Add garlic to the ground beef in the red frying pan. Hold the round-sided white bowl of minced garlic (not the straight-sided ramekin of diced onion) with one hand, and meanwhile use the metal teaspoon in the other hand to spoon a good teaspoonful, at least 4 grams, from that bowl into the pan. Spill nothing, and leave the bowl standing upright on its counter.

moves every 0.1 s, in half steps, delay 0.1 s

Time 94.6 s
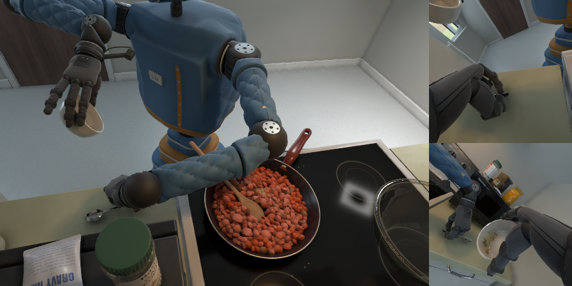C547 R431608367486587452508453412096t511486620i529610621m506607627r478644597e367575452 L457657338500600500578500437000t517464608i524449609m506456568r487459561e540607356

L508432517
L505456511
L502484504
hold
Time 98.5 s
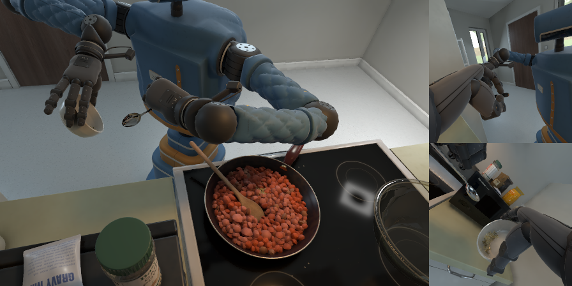C547 R431607367486587452509453412096t511486620i529610621m506607627r478644597e367575452 L479597374482573566584546472000t517464608i524449609m506456568r487459561e571599366

L485494543535492510500e521514513
L479500542533492512500
L477502540533490512500
L474504535533490512500
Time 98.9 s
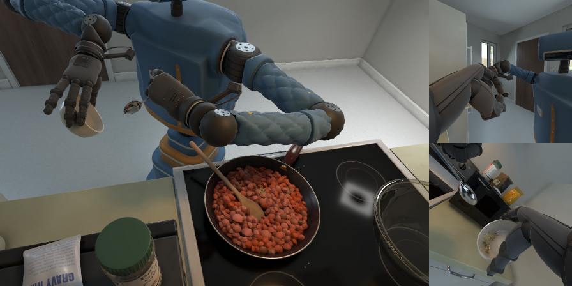C547 R431607367486587452508453412096t511486620i529610621m506607627r478644597e367575452 L477594383472552581582557491000t517464608i524449609m506456568r487459561e576603369

L467502524533490514500
L460502511533490514500
L452504498533492512500
L449504490529492511500
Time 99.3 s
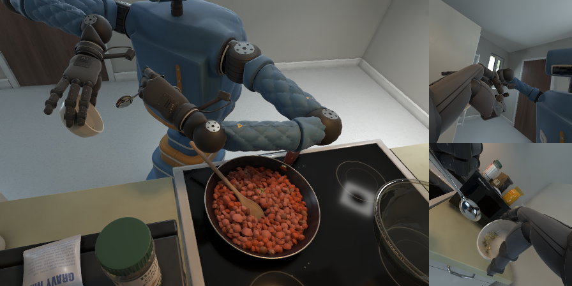C547 R431608367486587452508453412096t511486620i529610621m506607627r478644597e367575452 L469595388462527589576564513000t517464608i524449609m506456568r487459561e576608369

L467502492517494508500
hold
hold
hold
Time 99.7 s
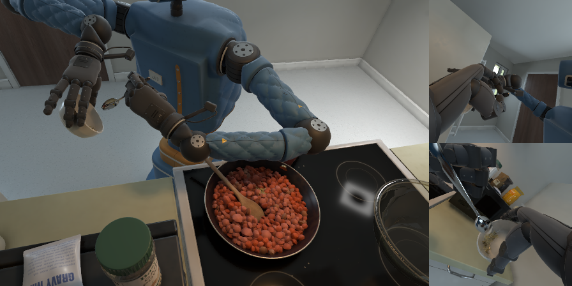C547 R431608367486587452508453412096t511486620i529610621m506607627r478644597e367575452 L462595386458512590571566525000t517464608i524449609m506456568r487459561e571613367

hold
hold
hold
L497496506
hold
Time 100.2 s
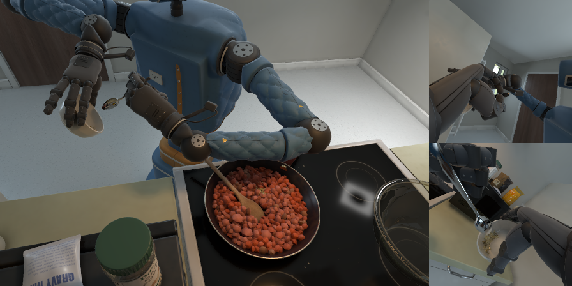C547 R431608367486587452508453412096t511486620i529610621m506607627r478644597e367575452 L462595386458512590571566525000t517464608i524449609m506456568r487459561e572613367

L500496504
hold
hold
hold
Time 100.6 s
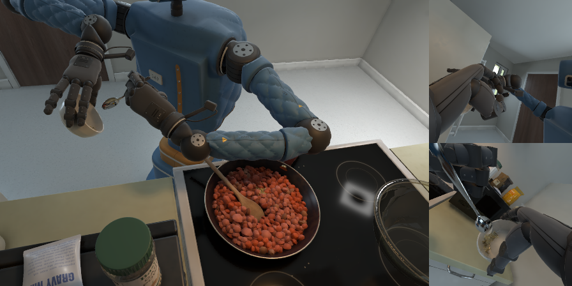C547 R431608367486587452508453412096t511486620i529610621m506607627r478644597e367575452 L462595387458512590571566525000t517464608i524449609m506456568r487459561e571613367

hold
hold
hold
hold
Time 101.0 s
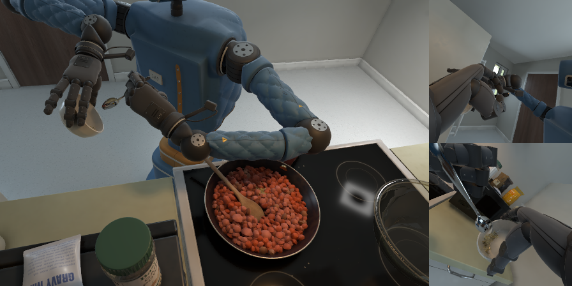C547 R431608367486587452508453412096t511486620i529610621m506607627r478644597e367575452 L462595387458512590571566525000t517464608i524449609m506456568r487459561e571613367

L480510496504500502500
L461522489505502505500
L455526489507502505500
L459524491507502505500
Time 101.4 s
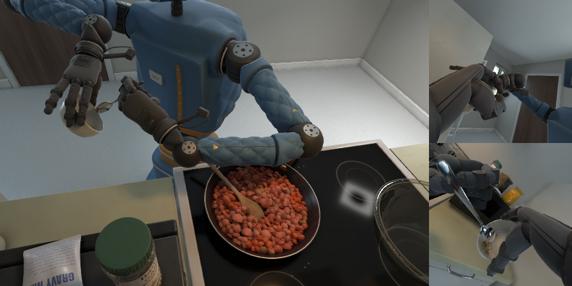C547 R431608367486587452508453412096t511486620i529610621m506607627r478644597e367575452 L457598385458509591570567526000t517464608i524449609m506456568r487459561e567616365

L468520496
L478516501500500498500
L484514502498500496500
L488512501495500495500
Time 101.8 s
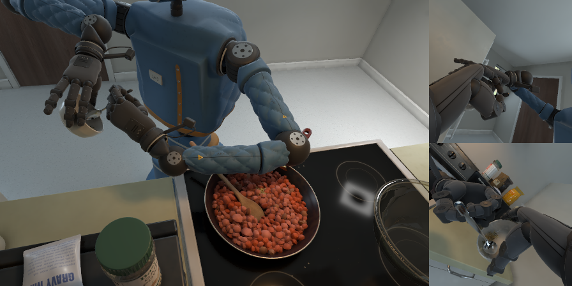C547 R431608367486587452508453412096t511486620i529610621m506607627r478644597e367575452 L450603383459506591570566527000t517464608i524449609m506456568r487459561e560620362

L492506499485502490500
L498502500478506485500
L502500500474508483500
L502500500470508482500
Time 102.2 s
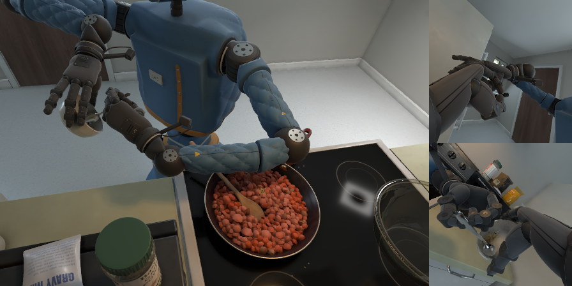C547 R431608367486587452508453412096t511486620i529610621m506607627r478644597e367575452 L449605382463520591576563517000t517464608i524449609m506456568r487459561e558616361

L502500500468508484500
L504500500470508484500
L504500498470508484500
L502500498468506484500
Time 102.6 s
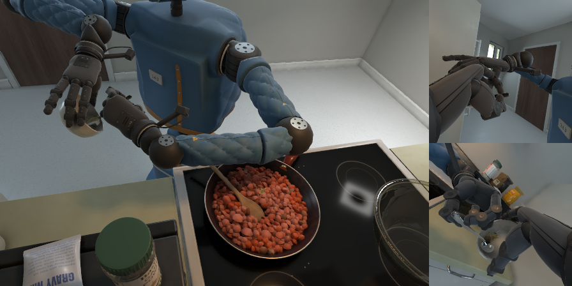C547 R431608367486587452508453412096t511486620i529610621m506607627r478644597e367575452 L450607382472544585584555499000t517464608i524449609m506456568r487459561e556607359

L502500500467506486500
L502500498467508486500
L502502498467508486500
L502500498467506488500
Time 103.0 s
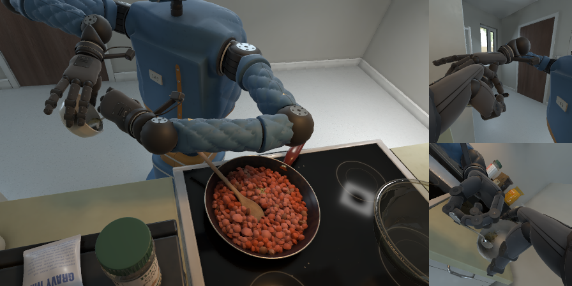C547 R431608367486587452508453412096t511486620i529610621m506607627r478644597e367575452 L451608380483566573588543482000t517464608i524449609m506456568r487459561e553598359

L504500498467506488500
L504500498467506488500
L502502498467506488500
L502502498469506490500
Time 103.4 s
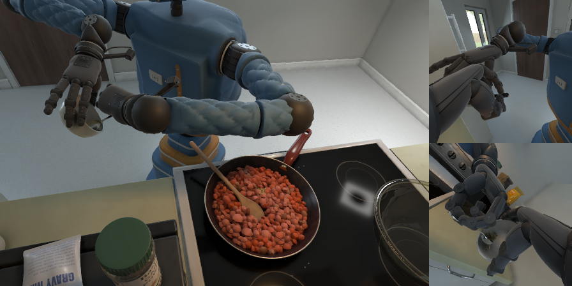C547 R431608367486587452508453412096t511486620i529610621m506607627r478644597e367575452 L452610378493583555591529469000t517464608i524449609m506456568r487459561e550590359

L502500500481504494500
L502498502492502497500e492488501
hold
hold
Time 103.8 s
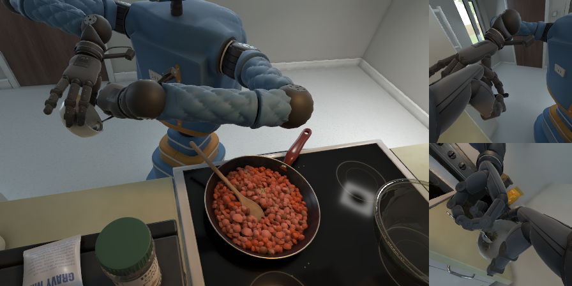C547 R431607367486587452508453412096t511486620i529610621m506607627r478644597e367575452 L453611377497590544591521463000t517464608i524449609m506456568r487459561e549585360

hold
hold
hold
hold
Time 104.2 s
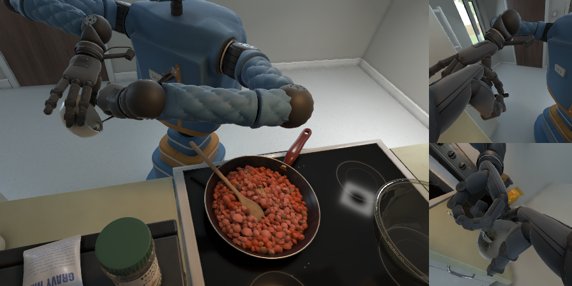C547 R431608367486587452508453412096t511486620i529610621m506607627r478644597e367575452 L453611377497590544591521463000t517464608i524449609m506456568r487459561e549585360

hold
hold
hold
hold
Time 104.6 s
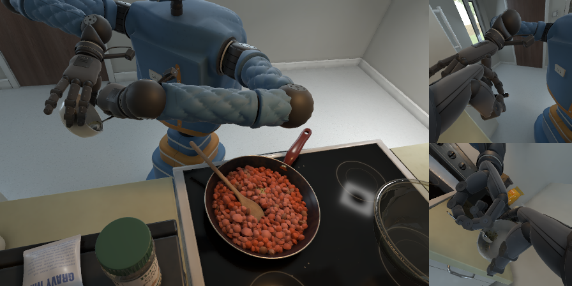C547 R431608367486587452508453412096t511486620i529610621m506607627r478644597e367575452 L453611377497590544591521463000t517464608i524449609m506456568r487459561e549585360

hold
hold
hold
hold
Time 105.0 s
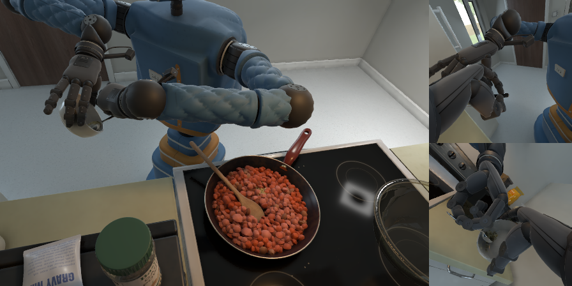C547 R431608367486587452508453412096t511486620i529610621m506607627r478644597e367575452 L453611377497590544591521463000t517464608i524449609m506456568r487459561e549585360

hold
hold
hold
hold
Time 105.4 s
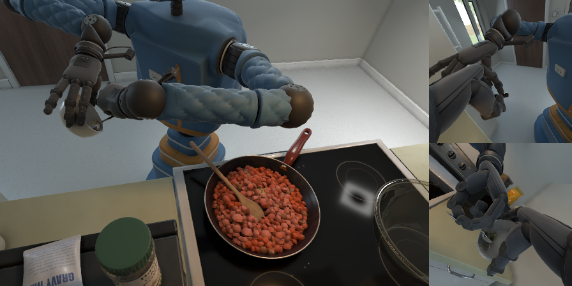C547 R431608367486587452508453412096t511486620i529610621m506607627r478644597e367575452 L453611377497590544591521463000t517464608i524449609m506456568r487459561e549585360

hold
hold
hold
hold
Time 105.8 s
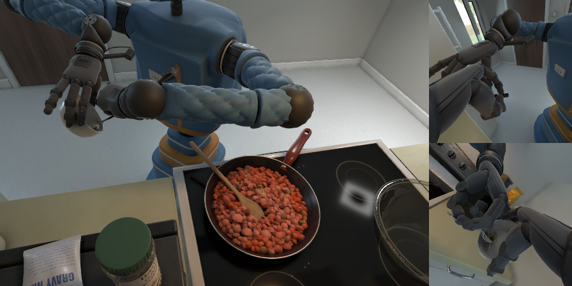C547 R431608367486587452508453412096t511486620i529610621m506607627r478644597e367575452 L453611377497590544591521463000t517464608i524449609m506456568r487459561e549585360

hold
hold
hold
hold
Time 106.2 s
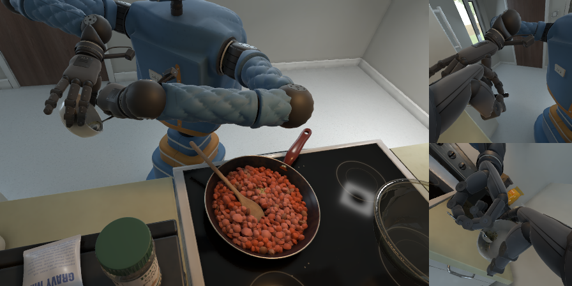C547 R431608367486587452508453412096t511486620i529610621m506607627r478644597e367575452 L453611377497590544591521463000t517464608i524449609m506456568r487459561e549585360

hold
L500498502498500500500
L500502498486504498500
L500504496472508495500
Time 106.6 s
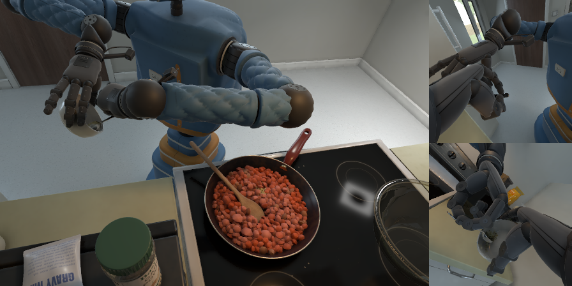C547 R431608367486587452508453412096t511486620i529610621m506607627r478644597e367575452 L453611377498590543591520463000t517464608i524449609m506456568r487459561e549585360

L502502496466508494500
L503502494466508494500
L503502492467510492500
L503500492465510492500
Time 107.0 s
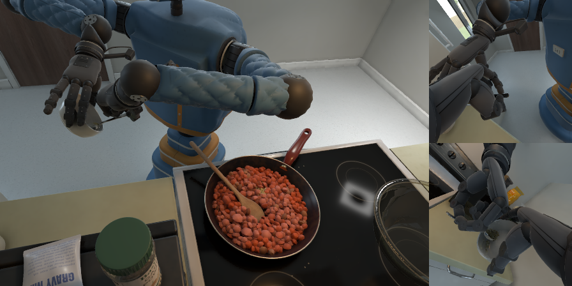C547 R431608367486587452508453412096t511486620i529610621m506607627r478644597e367575452 L453613374504598520588506453000t516464608i524449609m506456568r487459561e547580361

L503500492465510492500
L505498493467512492500
L505496491468512494500
L503496488468512494500
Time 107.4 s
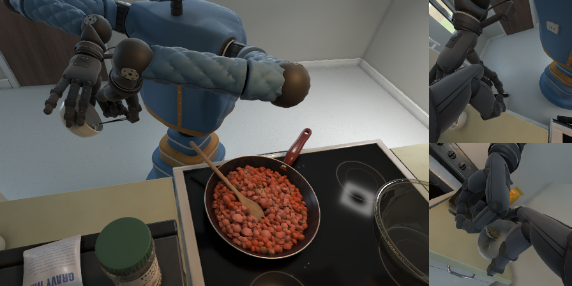C547 R431608367486587452508453412096t511486620i529610621m506607627r478644597e367575452 L454613371510599493584488447000t516464608i524449609m506456568r487459561e544573363

L503496488467512492500
L501494490467512492500
L501492490468514494500e488474513
L501494490468514494500
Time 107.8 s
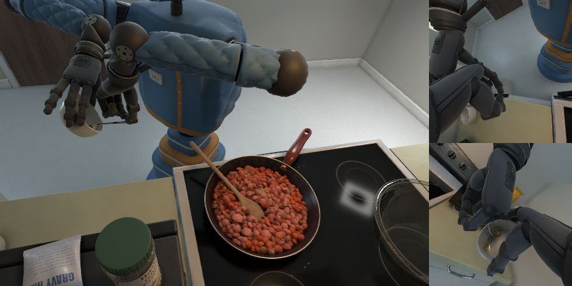C547 R431608367486587452508453412096t511486620i529610621m506607627r478644597e367575452 L455612367513594468578470444000t516464608i524449609m506456568r487459561e541568365

L503492490468514494500
L503490492470512494500
L504492500478508495500
L503494508488506499500
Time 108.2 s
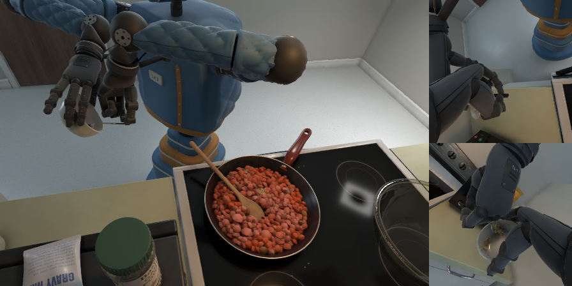C547 R431607367486587452508453412096t511486620i529610621m506607627r478644597e367575452 L455611364513584447570454446000t516464607i524449609m506456568r487459561e540563367

L504494515502502500500
L504492517512498503500
L504492517522498505500
L502494514530496506500
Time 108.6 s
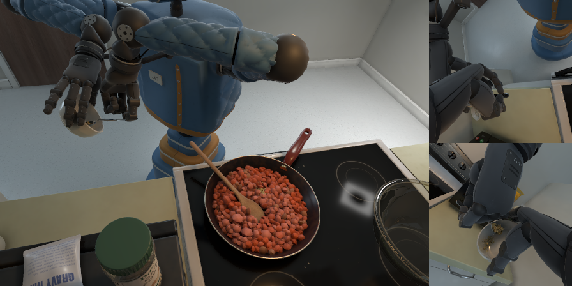C547 R431607367486587452508453412096t511486620i529610621m506607627r478644597e367575452 L456610366512585449570457444000t516464608i524449609m506456568r487459561e540563368

L501494512533496508500
L501492510533496508500
L501492510533496508500
L503492512531496508500
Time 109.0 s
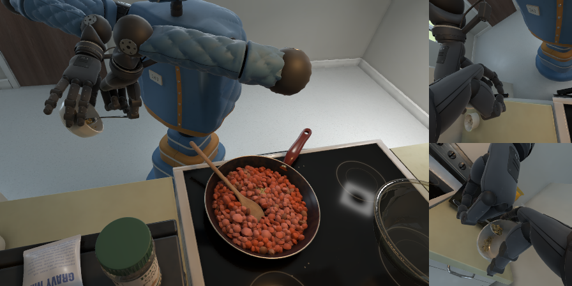C547 R431608367486587452508453412096t511486620i529610621m506607627r478644597e367575452 L456609369508596473574476437000t516464608i524449609m506456568r487459561e543568365

L512494514519496506500
L522496517507498507500
L532498520495500509500
L536500518487500509500
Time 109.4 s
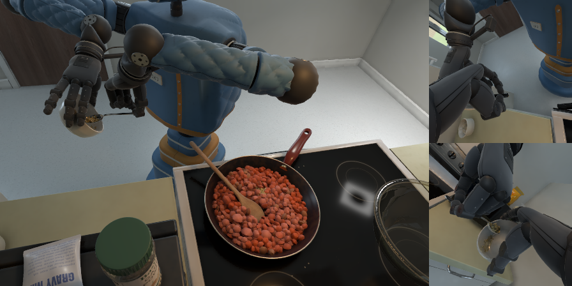C547 R431608367486587452508453412096t511486620i529610621m506607627r478644597e367575452 L459609372503599484576488436000t517464608i524449609m506456568r487459561e548572364

L538500519485498508500
L534500518487500509500
L521498511491500505500
L507498505
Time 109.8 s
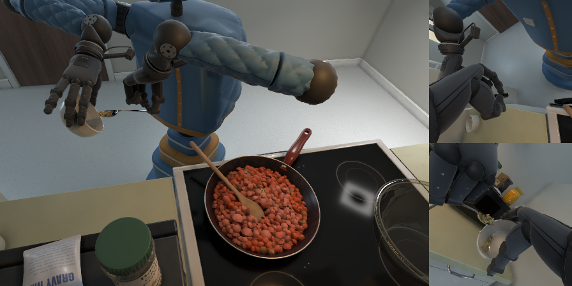C547 R431607367486587452508453412096t511486620i529610621m506607627r478644597e367575452 L467609375496597474577486438000t517464608i524449609m506456568r487459561e559574367

hold
hold
hold
hold
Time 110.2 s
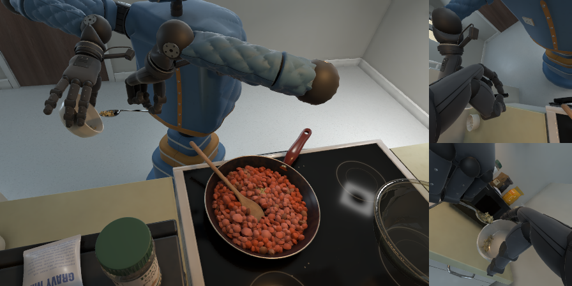C547 R431608367486587452508453412096t511486620i529610621m506607627r478644597e367575452 L467610375497596474577486438000t517464608i524449609m506456568r487459561e560574367

hold
hold
hold
hold
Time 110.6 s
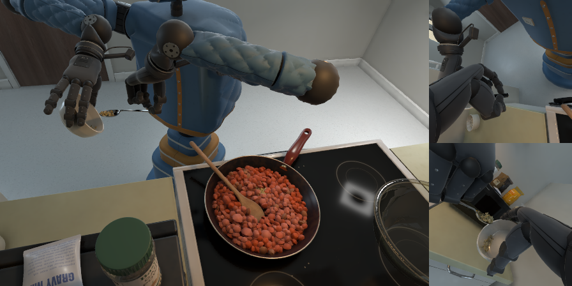C547 R431608367486587452508453412096t511486620i529610621m506607627r478644597e367575452 L467610375497596474577486438000t517464608i524449609m506456568r487459561e560574367

hold
hold
hold
hold
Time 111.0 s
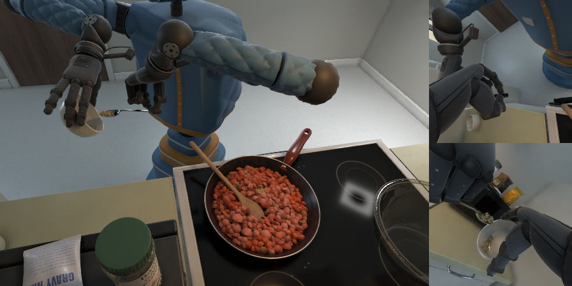C547 R431608367486587452508453412096t511486620i529610621m506607627r478644597e367575452 L467610375497596474577486438000t517464608i524449609m506456568r487459561e560574367

hold
hold
L526490505498494502500
L549484508496488504500
